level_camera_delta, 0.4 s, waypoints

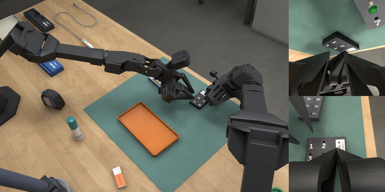R 139 703 618, -42 81 41, 70 1 71, 0. L 85 681 608, 76 65 -7, 9 0 100, 23. Camera 726, -7 74 67, 100 10 0

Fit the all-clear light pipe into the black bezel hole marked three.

R500500500500500500500 L502499500500500499491
